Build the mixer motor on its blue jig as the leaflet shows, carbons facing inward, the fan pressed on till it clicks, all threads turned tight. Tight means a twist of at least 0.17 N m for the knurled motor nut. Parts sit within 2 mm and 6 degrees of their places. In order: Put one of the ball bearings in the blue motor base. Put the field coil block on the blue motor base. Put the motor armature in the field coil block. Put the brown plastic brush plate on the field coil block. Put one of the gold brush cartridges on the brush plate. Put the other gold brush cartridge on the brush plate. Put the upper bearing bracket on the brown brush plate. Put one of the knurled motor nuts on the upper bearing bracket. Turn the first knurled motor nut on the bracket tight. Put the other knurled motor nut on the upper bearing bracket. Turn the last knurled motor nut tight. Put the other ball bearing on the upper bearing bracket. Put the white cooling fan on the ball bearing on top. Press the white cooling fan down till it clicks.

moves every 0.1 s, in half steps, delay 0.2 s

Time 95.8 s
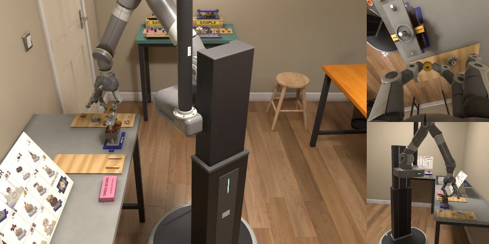C532 R414719639497600501403497525020t500477676i530603673m500520678r470595676e472570623

R517486466499470498500
R509506483499482498500
R503516495
R500512500
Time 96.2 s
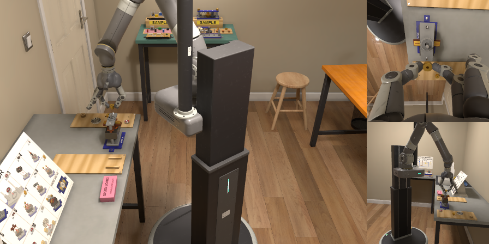C532 R418715632497600500400497501020t500477676i530603673m500520678r470595676e477566620

hold
hold
hold
R500500500
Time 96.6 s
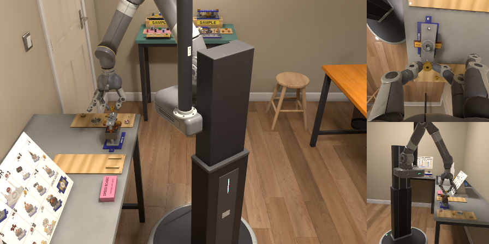C532 R418716631498600500400498501020t500477676i530603673m500520678r470595676e476567621

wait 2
R500502500
R500504500
R500506500
R502508499
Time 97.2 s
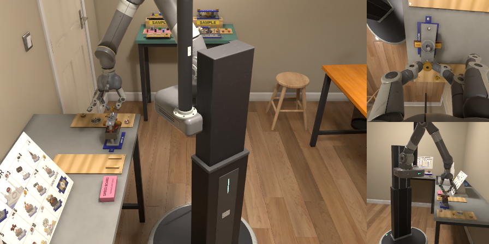C532 R418717631498600500400498501020t500477676i530603673m500520678r470595676e476567621

R502508499
R500510500
R500510500
R500508500
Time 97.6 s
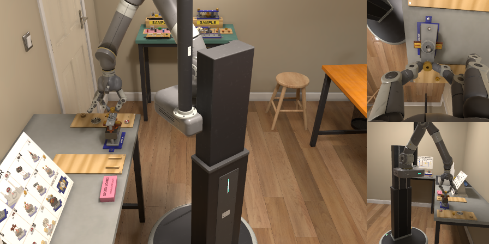C532 R418719631498600500400498502020t500477676i530603673m500520678r470595676e474568622

R500504500
hold
hold
R500502500t500503499i500503498m500495498
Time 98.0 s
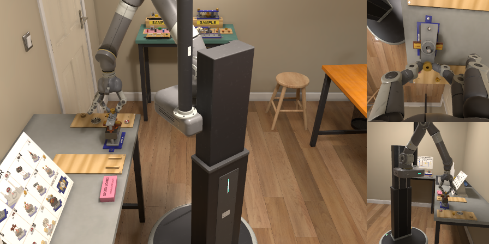C532 R418720631498600500400498501020t500477676i530603673m500520678r470595676e473569622

Rt500501500i500501500m500499500
Rt500499500m500501500
Rt500497500m500503500
Rt500496500i500501500m500504500
Rt500494500i500503498m500506500r500505497
Rt500496500i500512492r500516491
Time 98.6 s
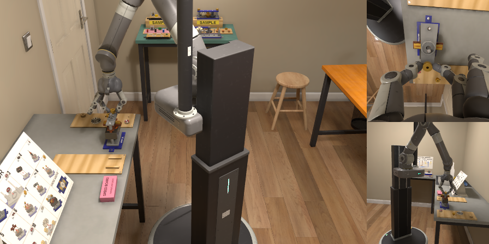C532 R418720631498600500400498501027t500473676i530605673m500523678r470595676e473569622

Rt500498500i500509494r500517491
Ri500515489r500521487
Ri500508493r500515489
R502500496502500499500i500505495r500510492
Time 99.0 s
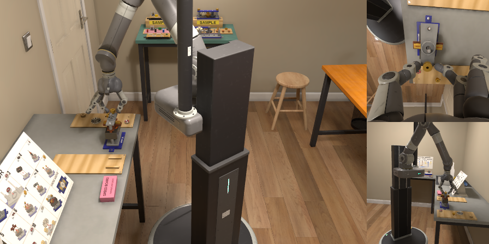C532 R418720631498600500400498501034t500470676i530616665m500527678r470616664e473569622

R502498486i500507493r500506495
R500498477500500497500i500507494
R500498477
R501500482499500498500
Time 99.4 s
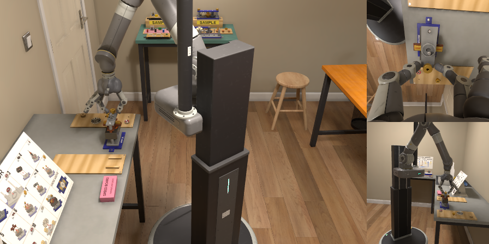C532 R418720628499600500400499501034t500470676i530623658m500527678r470625657e473569620

Ri500501499
R500500497
hold
hold
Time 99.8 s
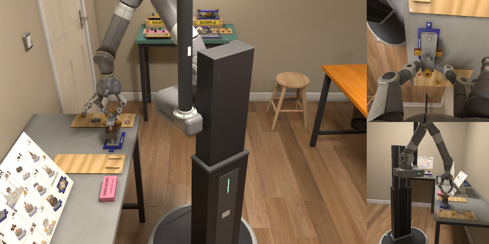C532 R418720626500600500400500501034t500470676i530624657m500527678r470625657e472569619

R507500502t500505500m500495500
R512500503
R519500505t500505500m500495500
R521500507t500502499i500500501m500498499
R506498513t500504499i500498503m500493498r500498502
